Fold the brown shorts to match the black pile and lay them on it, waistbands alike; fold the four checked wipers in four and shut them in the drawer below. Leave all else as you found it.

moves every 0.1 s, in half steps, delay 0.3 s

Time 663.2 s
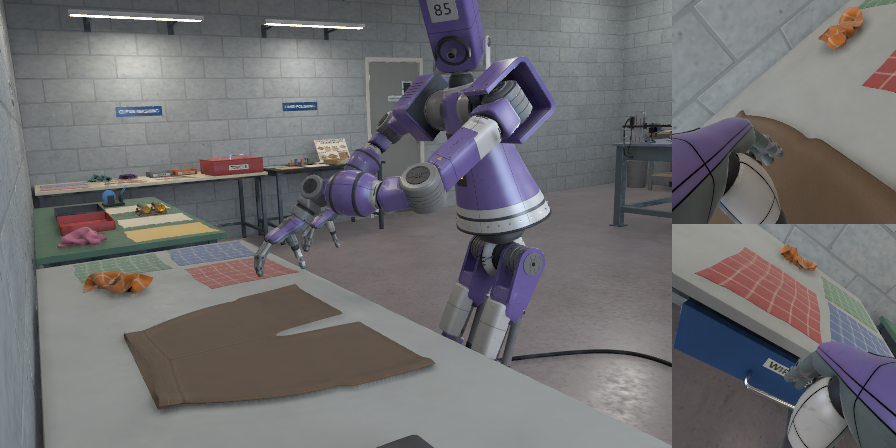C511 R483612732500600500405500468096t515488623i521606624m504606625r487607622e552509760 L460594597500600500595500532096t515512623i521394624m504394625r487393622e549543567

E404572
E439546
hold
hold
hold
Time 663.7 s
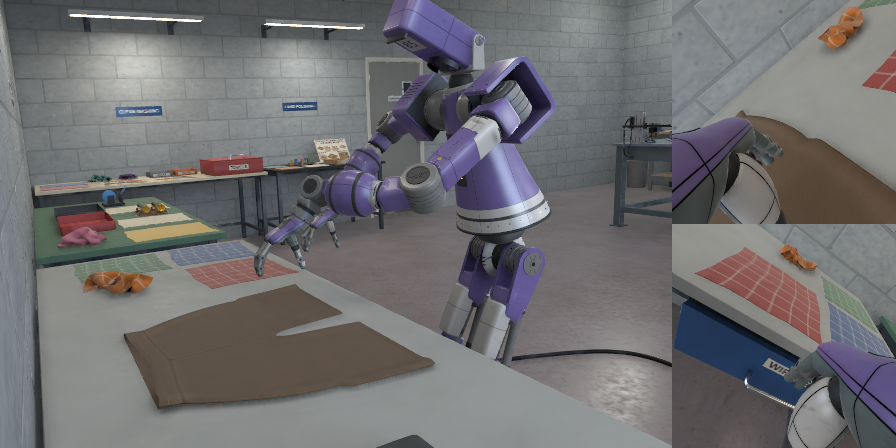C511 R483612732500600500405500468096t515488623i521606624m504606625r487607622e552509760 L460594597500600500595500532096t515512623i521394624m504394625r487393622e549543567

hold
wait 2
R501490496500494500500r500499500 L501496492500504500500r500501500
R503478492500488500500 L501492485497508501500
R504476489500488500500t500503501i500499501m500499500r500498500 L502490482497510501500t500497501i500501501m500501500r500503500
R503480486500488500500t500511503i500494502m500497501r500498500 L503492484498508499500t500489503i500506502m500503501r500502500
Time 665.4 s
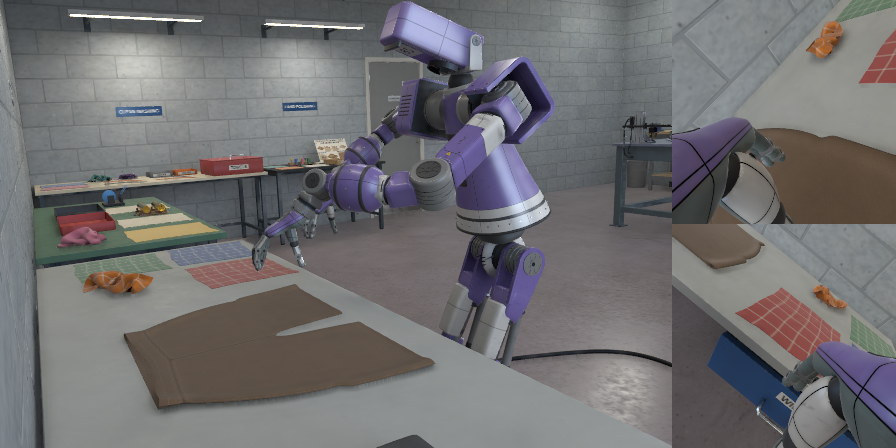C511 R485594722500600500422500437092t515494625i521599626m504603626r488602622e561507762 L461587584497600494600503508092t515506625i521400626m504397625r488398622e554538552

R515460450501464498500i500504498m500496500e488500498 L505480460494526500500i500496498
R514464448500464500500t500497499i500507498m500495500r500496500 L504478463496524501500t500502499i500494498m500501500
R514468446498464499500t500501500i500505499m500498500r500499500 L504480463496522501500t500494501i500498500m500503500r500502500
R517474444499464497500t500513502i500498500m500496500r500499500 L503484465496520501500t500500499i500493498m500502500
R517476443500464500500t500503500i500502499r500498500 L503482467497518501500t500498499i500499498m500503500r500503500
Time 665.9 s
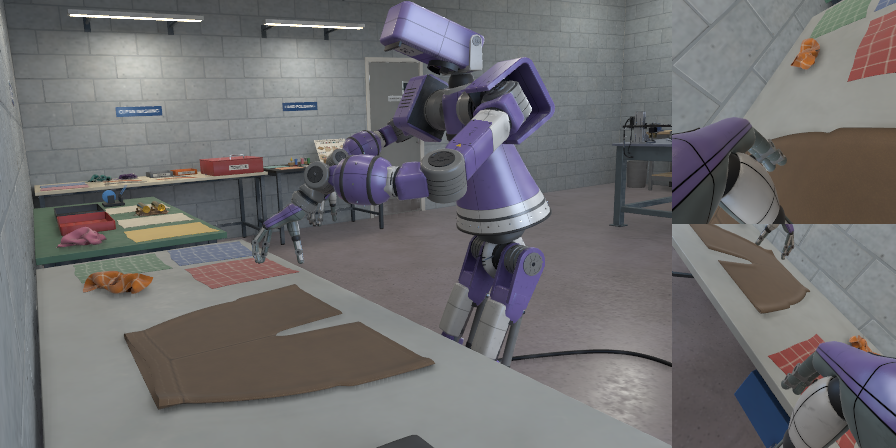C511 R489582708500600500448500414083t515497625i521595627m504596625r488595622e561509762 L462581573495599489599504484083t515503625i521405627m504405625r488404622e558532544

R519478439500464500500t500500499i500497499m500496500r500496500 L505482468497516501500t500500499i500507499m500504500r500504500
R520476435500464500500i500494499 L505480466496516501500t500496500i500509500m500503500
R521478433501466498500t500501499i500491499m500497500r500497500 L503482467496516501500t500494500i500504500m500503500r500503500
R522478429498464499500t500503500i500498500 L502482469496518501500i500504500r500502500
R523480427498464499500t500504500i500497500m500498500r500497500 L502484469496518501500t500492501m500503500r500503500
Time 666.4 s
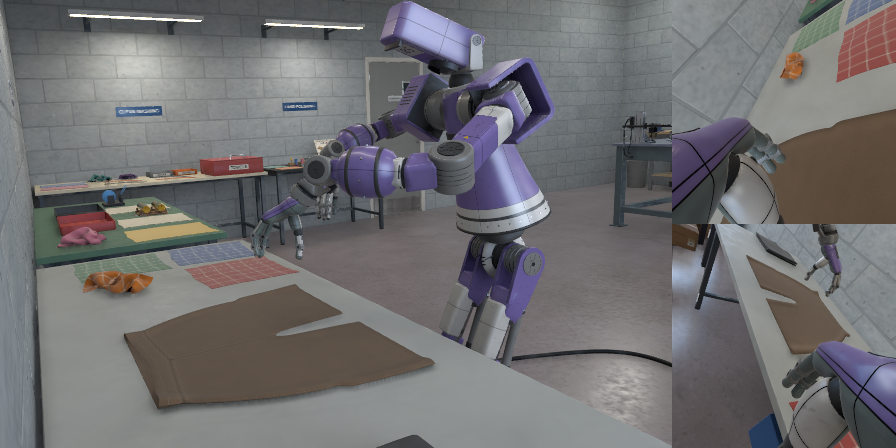C511 R494575692499600500481500402077t515501625i521595626m504590625r488591622e549503760 L463576563491599487594504466077t515501624i521407626m504409625r488409621e561527539

R524480424498464499500t500504500e431456462 L504484470497516501500t500499500i501500500m500502500r500502500
R527482421500464500500t500504500m500497500r500497500e424460449 L504484470497516501500t500498500i500503500m500503500r500503500
R528484417500464500500t500504500i500497500e423462440 L504484470496516501500t500495500
R527484414498464499500t500504500i500497500m500497500r500497500e427468435 L503484472496516501500t499500500i500500499
R528486412498464499500t500504500i500499500e428472425 L503486473496518501500t500499500i500503500m500502500r500502500
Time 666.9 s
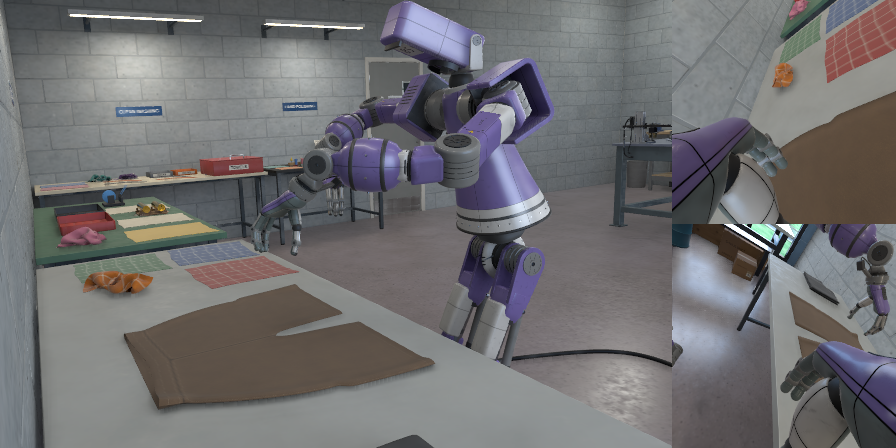C511 R500569673500600500514500401067t515505625i521587626m504587626r488587622e530491750 L464571555488598485587503451066t515493625i521411626m504413625r488412621e563524536

R530488411500464500500t501513499i500494499m500495499r500497500 L503486473496518501500t500493499i500505500m500503499r500503500
R528492410500466500500t500502500i501497500m500498500 L504490476496516501500t500500499i500502500m500502500r500502500
R529492409498466499500t500506500i500496500m500496500r500498500 L503486478496516501500t500499500i500501500r500503500
R530494413498466499500t499497500i501500500m500499500 L503486480497514501500t500493500i500505500m500504500
R526496422498470499500t500499500i500499500r500498500 L501490484497514501500t500498500i500502500m500502500
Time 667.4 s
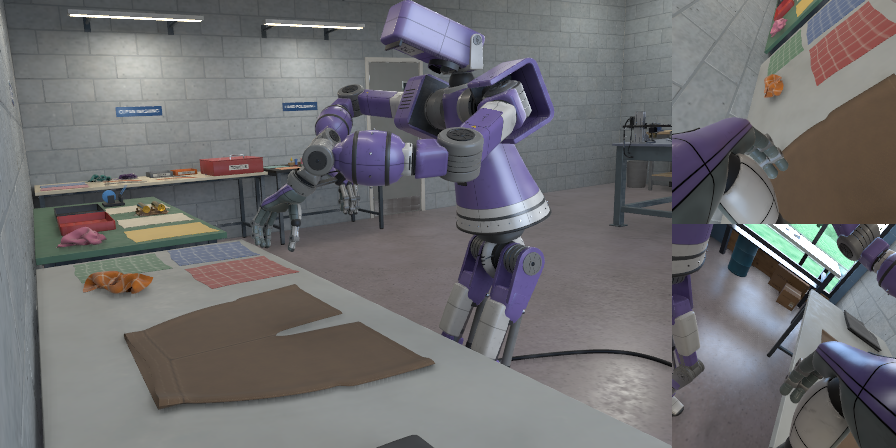C511 R508565649500600501547501412052t516515624i521582625m504582625r488583622e511483728 L465567547485597483578501437055t515487624i521417625m504417625r488416621e563521535

R521498439498478499500 L501494485497510501500t500497500i500502500r500501500
R513500462498486499500t500499500 L501496492498506499500t500503500m500501500
R506500483 Lt500502500
R501500496
hold
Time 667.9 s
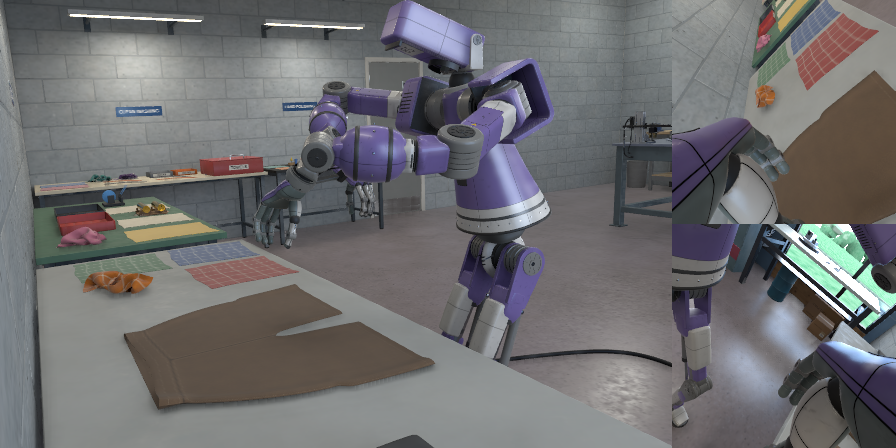C511 R515564628500600500569500427052t515514624i521580625m504580625r488581622e501483708 L465564542481597482570500429050t515485624i521420625m504419625r488419621e562520534

hold
B502501499
B511503493
B523505486
Lm500499500 B535507478
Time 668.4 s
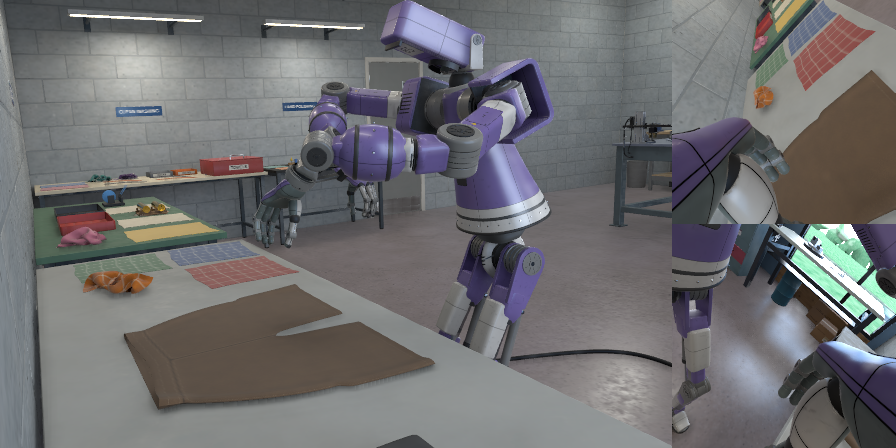C511 R515564627500600500570499428052t515513624i521580625m504580625r488581622e501483708 L465564542481597482570500428051t515487624i521420625m504420625r488419622e562520534

B546510472
B554512467
B559513463
B561512462
B561512462
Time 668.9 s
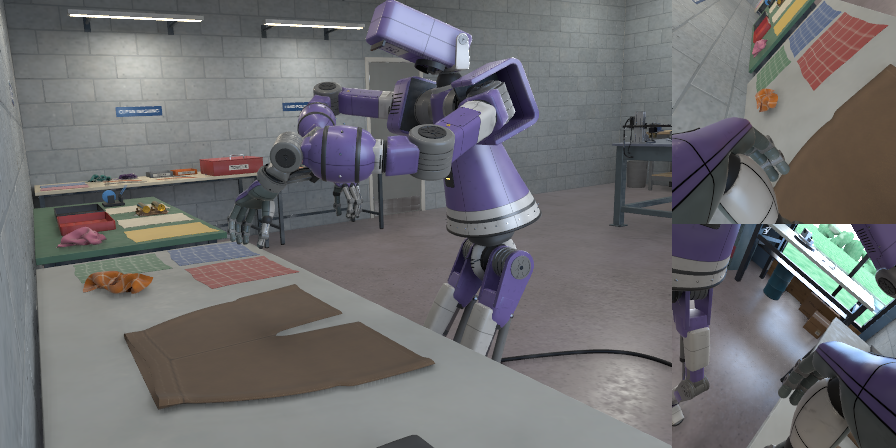C511 R499564624500600499564499423052t515513624i521580625m504580625r488581622e489483706 L443564544480597483564500423052t515487624i521420625m504419625r488419621e534520528

B557512464
B551511468
B542509474
B532507480
B518504488
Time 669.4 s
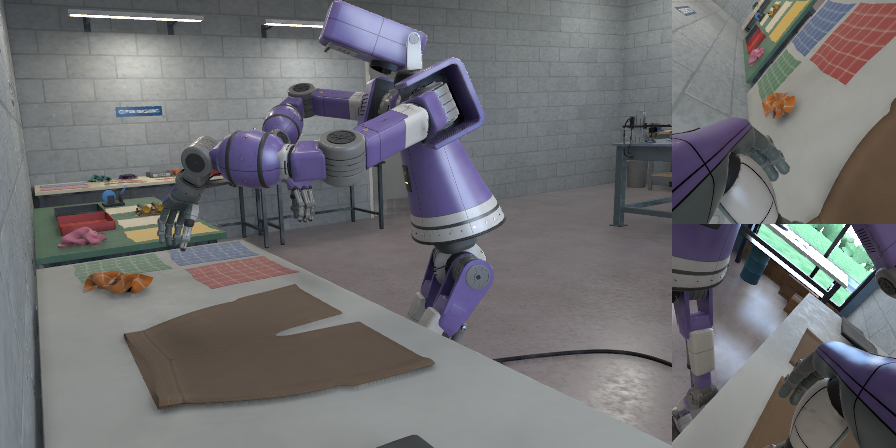C511 R468564622501600500553499415052t515513624i521580625m504580625r488581622e470483705 L401565550478597486553500415052t515487624i521420625m504419625r488419622e491520522

hold
hold
hold
hold
hold
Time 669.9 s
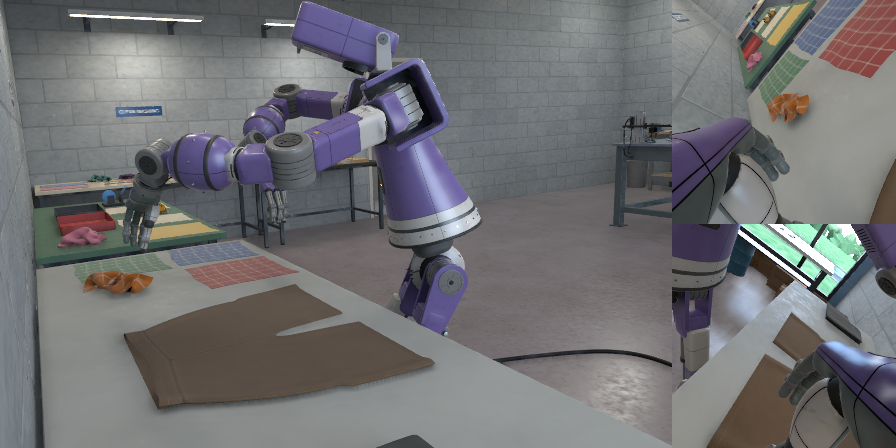C511 R457564623501600500548499412052t515513624i521580625m504580625r488581622e465484705 L386565555478597488548500412052t515487624i521420625m504419625r488419622e478520522

hold
hold
hold
hold
hold
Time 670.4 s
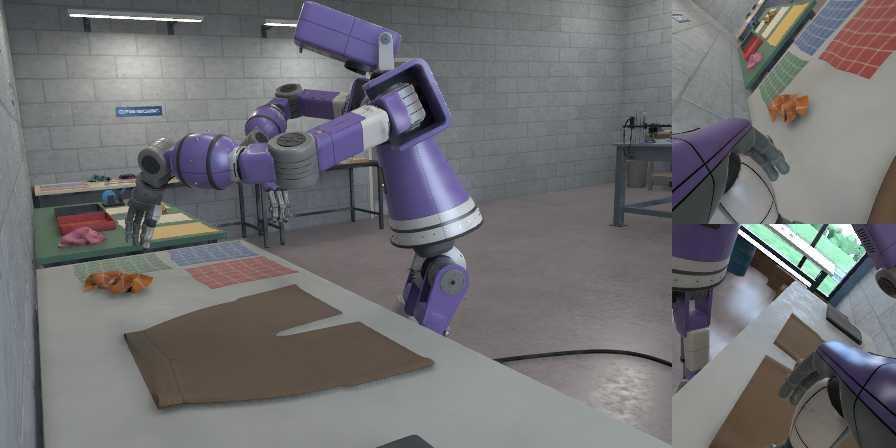C511 R457564623500600500548499412052t515513624i521580625m504580625r488581622e465483705 L387564554477597487548500412052t515487624i521420625m504419625r488419621e478520522

R500508500 L500510500e500514502
R502524500500500498500e492532505 L502530500500500498500e498542502
R504540500500500496500e483554511 L504550500500500496500e494570500
R502550500e481560511 L502556500e494582496
R500550500e484554507 L498550500e496578496
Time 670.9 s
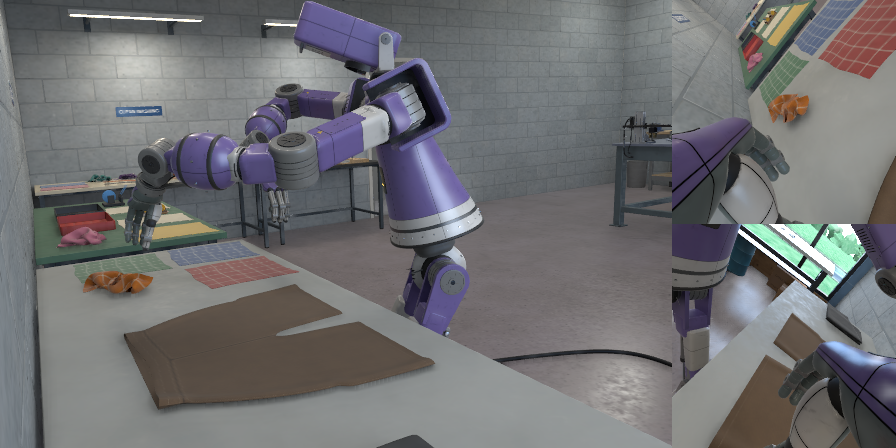C511 R458566623500600500548499412052t515513624i521580625m504580625r488581622e464486705 L387566555477597488548500412052t515487624i521420625m504419625r488419621e478524522

R500544500e486548505 L498544498e496568496
R498538500e488544505 L500536500e494560496
R498536500e490542505 L500532500e496556496
R500534500e492538505 L498528500e496552496
R500536500500500502500e492538503 L498532500e496556498
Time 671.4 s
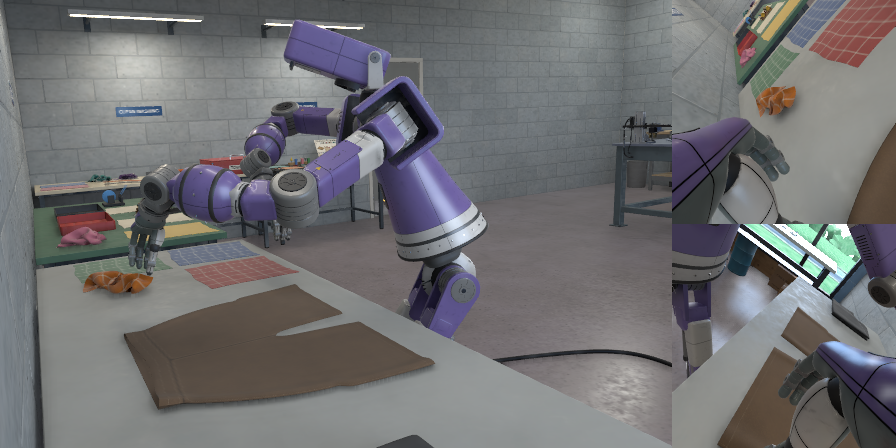C511 R458579623502600500548499412052t515513624i521580625m504580625r488581622e460501707 L387581555479597488548499412052t515487624i521420625m504419625r488419621e477544521

R498534500e494538506 L498530500500500502500e496558500
R498526500e496534506 L500522500e496554500
R498510500500500502500e500518504 L498506500500500502500e496532502
R500500500 L498498500e498512504
hold
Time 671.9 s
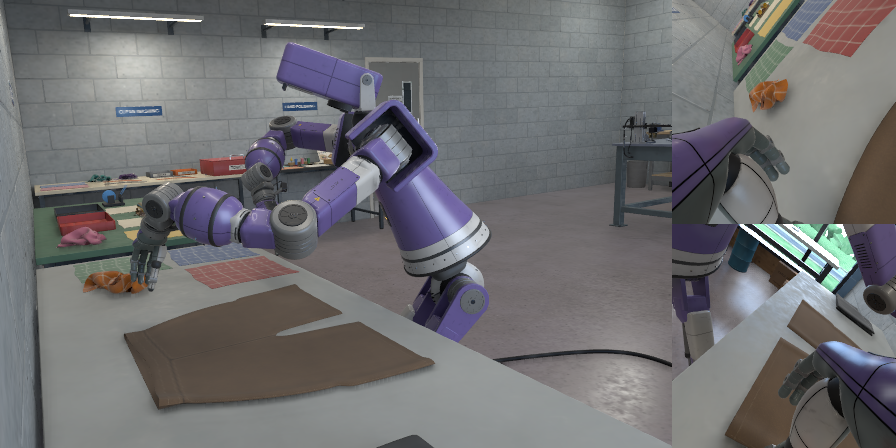C511 R458589623501600499548499412052t515513624i521580625m504580625r488581622e458512709 L387589554478597488548500412052t515487624i521420625m504419625r488419621e476559520

hold
hold
hold
R500502502
R496502506
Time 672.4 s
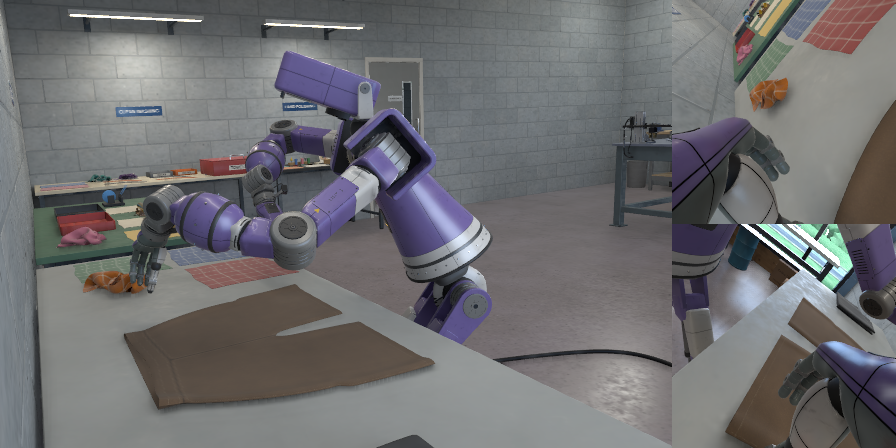C511 R458589623500600499548499412052t515513624i521580625m504580625r488581622e458512709 L387589554477597488548500412052t515487624i521420625m504419625r488419621e475561521

R491502513502502504500
R487500521504504506500e511484511
R482498529506506506500e515480515
R478498537505508508500e521476519
R473498544505510510500e527472524
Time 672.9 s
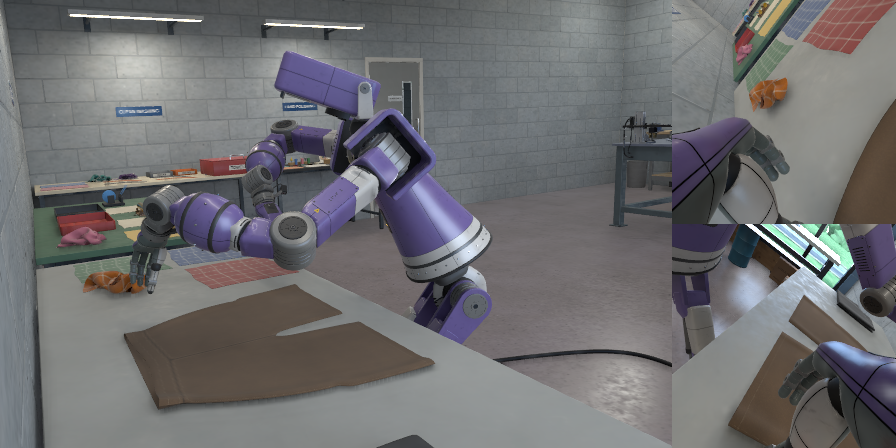C511 R456589626498600501547502412052t515513624i521580625m504580625r488581622e460511710 L387589554478597488548500412052t515487624i521420625m504419625r488419621e475561521

R471496552505512512500e532476528
R468494558505514514500e538474530
R470492562505516514500e544474533
R472490566505516514500e548478533
R474488568505516516500e556482540 L500498500
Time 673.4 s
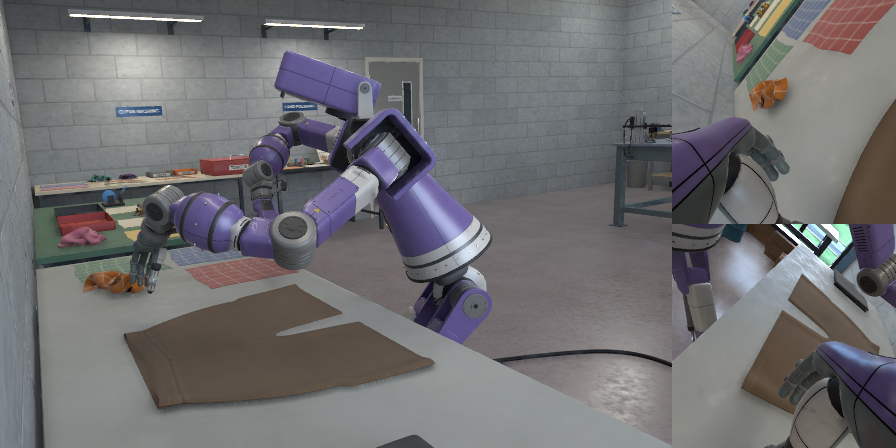C511 R448588639488599506537510408052t515513624i521580625m504580625r488581622e468504718 L387589554477597488548500412052t515487624i521420625m504419625r488419621e475561521

R478488569503516516500e560490540
R482488567499518516500e564492538
R486488559497518516500e564502536
R489490553495518516500e566510536
R493492546491516515500e566522534
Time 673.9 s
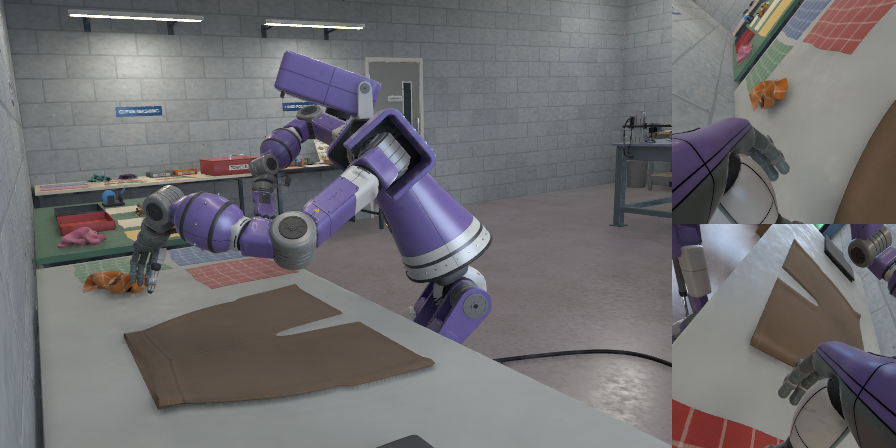C511 R441585658475596511519516403052t515513624i521580625m504581625r488581622e484501728 L387589554478597488548500412052t515487624i521420625m504419625r488419622e475561521

R498494534489514515500e562530530
R503500522487516511500e558538528
R505504514484516505500e551550523
R507510508484516497500e543556521
R512518501485514491500e531564512
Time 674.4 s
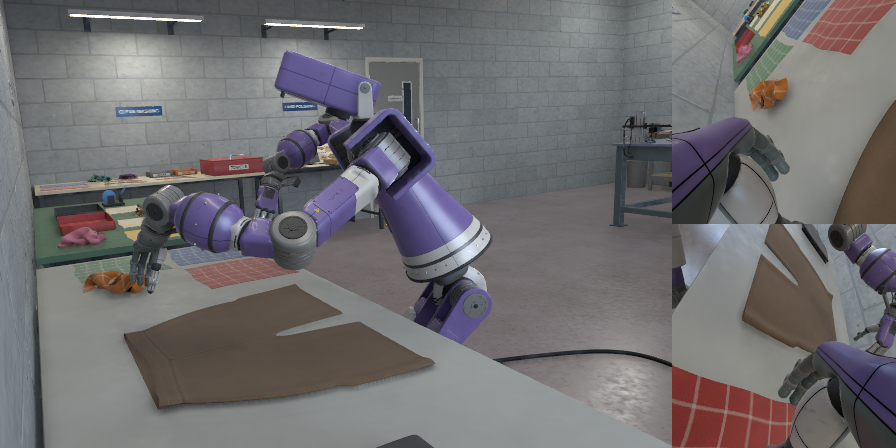C511 R439583668463593506502508400052t515513624i521580625m504581625r488581622e502508738 L387589554478597488548500412052t515487624i521420625m504419625r488419622e475561521

R515522487483512487500e520568507
R514520471481508485500e510576503
R515518457481502485500e498578496
R516518443481496485500e483572491
R514510433483492487500e471562486
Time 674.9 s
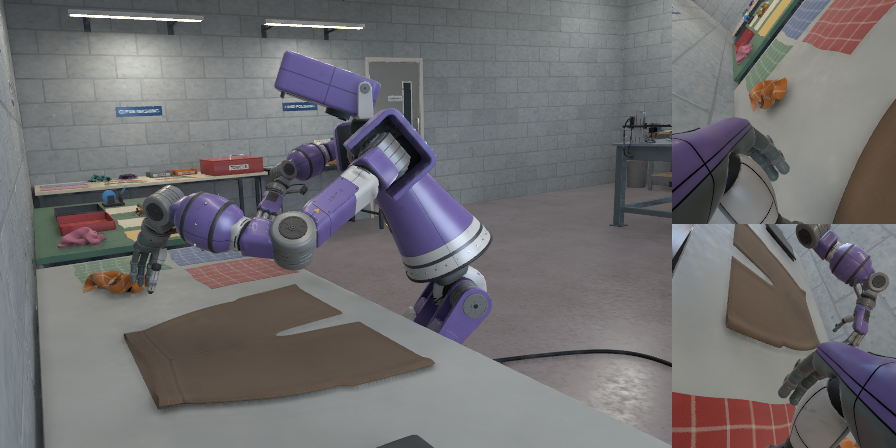C511 R442587666471595495490491401052t515513624i521580625m504581625r488581622e509526741 L387589554477597488548500412052t515487624i521420625m504419625r488419622e475561521

R516510429485488487500e461558480
R519508423487482487500e453554477
R519502423491478487500e444544472
R523500427495478490500e440534468
R524498431499476492500e438522468
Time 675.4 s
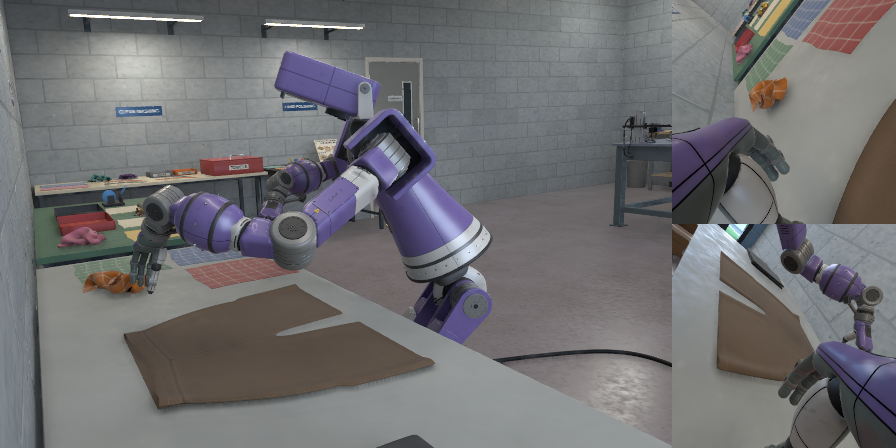C511 R448591647485596478498477403052t515513624i521580625m504581625r488581622e500543737 L387589554478597488548500412052t515487624i521420625m504419625r488419621e475561521

R526498438502476494500e436512466
R525498445506476496500e438504466
R525500453508476497500e440498464
R525502459510476497500e442490466
R522502469512478499500e448484469
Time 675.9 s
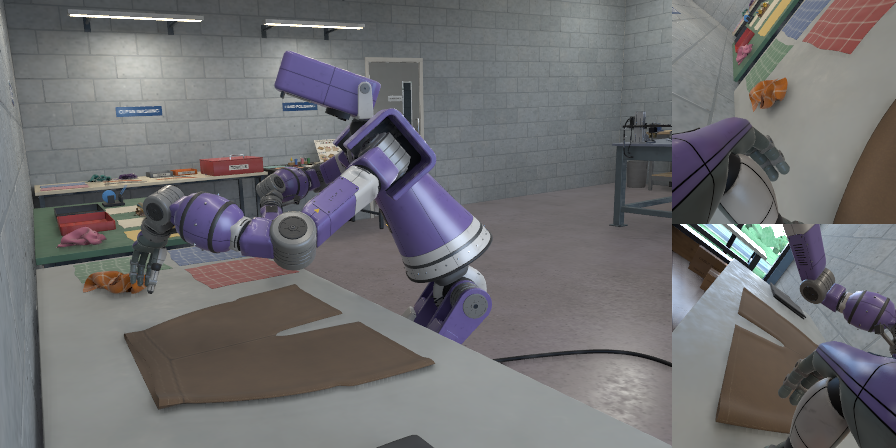C511 R455591629497597477518477404052t515513624i521580625m504581625r488581622e483549728 L387589554478597488548500412052t515487624i521420625m504419625r488419622e475561521

R522502475512478501500e452482469
R519504483514480501500e458482471
R515504489514484501500e464478474
R510504493512486503500e467476476
R508504495512488503500e473480480
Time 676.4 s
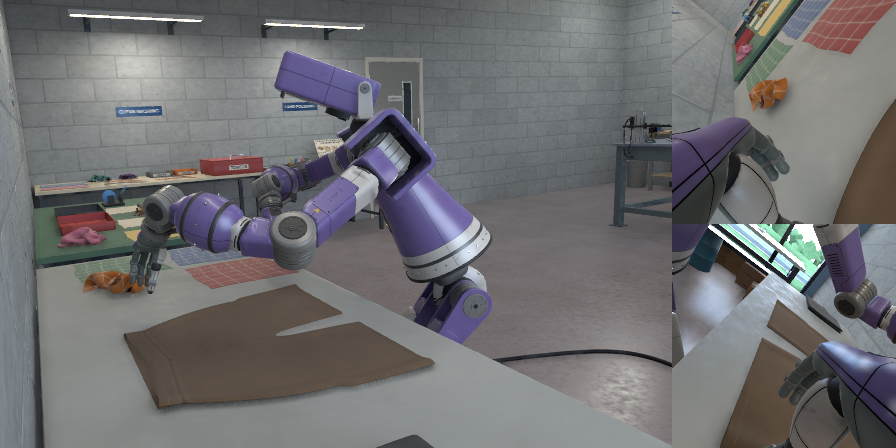C511 R461591621502599488537488408052t515513624i521580625m504581625r488581622e469545719 L387589554478597488548500412052t515487624i521420625m504419625r488419621e475561521

R508504497510492503500e479484483
R506504498508494502500e485484487
R504502500506494500500
hold
hold
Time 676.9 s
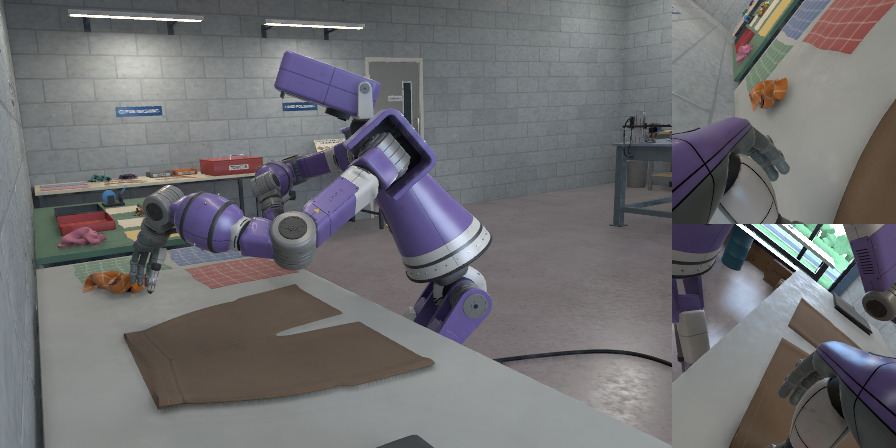C511 R463593621500600498546499411052t515513624i521580625m504581625r488581622e462540713 L387589554478597488548500412052t515487624i521420625m504419625r488419621e475561521

hold
R500504500 L496504494500500498500
R500506500 L493510486502500496500
R500510500 L491516477504500494500
R500512500 L490522471505500490500
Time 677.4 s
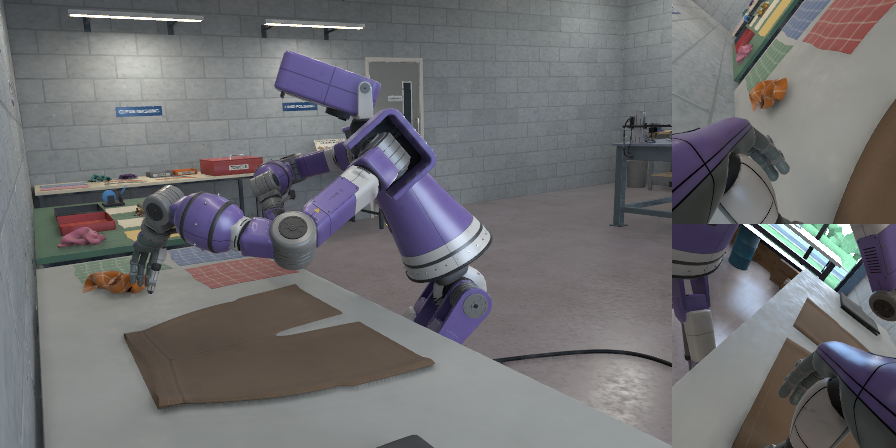C511 R463593621500600500548500412052t515513624i521580625m504581625r488581622e462540713 L387589554478597488548500412052t515487624i521420625m504419625r488419621e475560521

R500516500 L488526471507500488500
R498520502502500500500 L488528473507500488500
R500524502 L489530479505500490500
R500526500 L491532483505500490500
R500528500 L495532490505500490500
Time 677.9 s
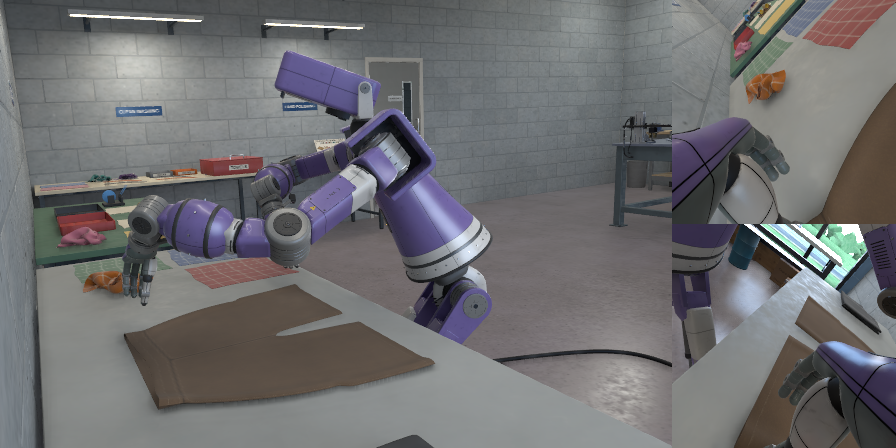C511 R463597621500600500548500412052t515513624i521580625m504581625r488581622e462541712 L384596547487599493548500412052t515487624i521420625m504419625r488419622e471558524

R500530500 L496532494504500492500
R500532500e500508498 L498534498502500494500
R500530500 L500532500502500496500
R500526500 L500526500
R500522500 L500520500500500498500
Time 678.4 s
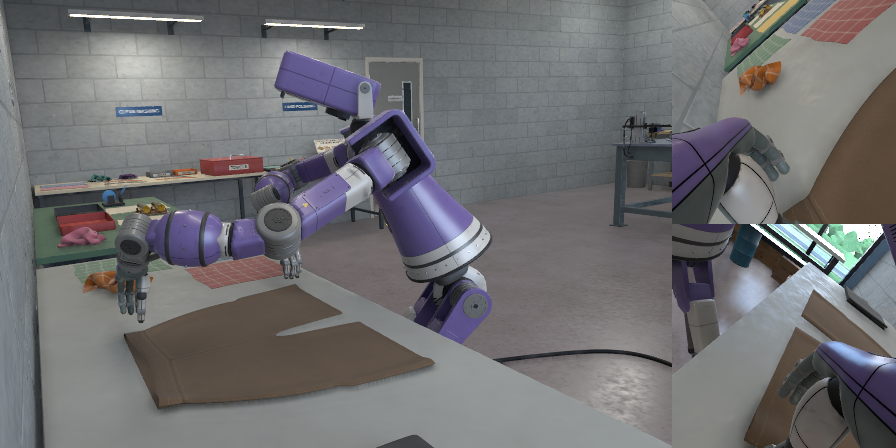C511 R463605621500600500548500412052t515513624i521580625m504581625r488581622e462545712 L383605545495600497548500412052t515487624i521420625m504419625r488419621e467557529

R500512500 L500512500
hold
hold
hold
hold
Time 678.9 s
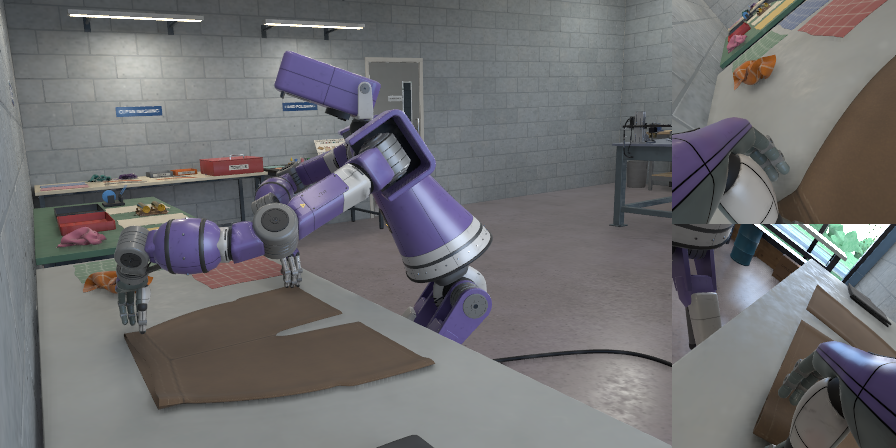C511 R463609621500600500548500412052t515513624i521580625m504581625r488581622e463547711 L383609545496600498548500412052t515487624i521420625m504419625r488419621e466557531

R500504500 L500504498
R500506500 L500506498
R500506500 L500506500
R500506500 L500506502
R500506500 L500508502
R500506500 L500508500
R500506500 L498508498
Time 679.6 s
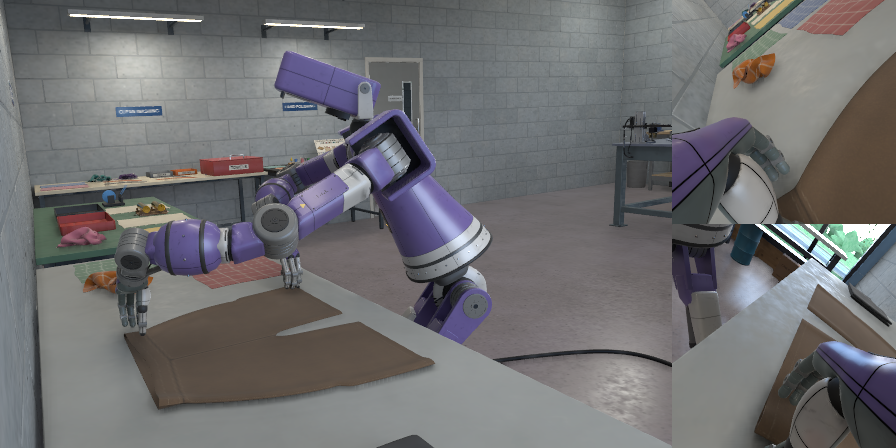C511 R463611621500600500548500412052t515513624i521580625m504581625r488581622e463547711 L383611545496600498548500412052t515487624i521420625m504419625r488419622e466557532

R500506500 L498506500
R500506500 L500506500
R500504500
R500502500
hold
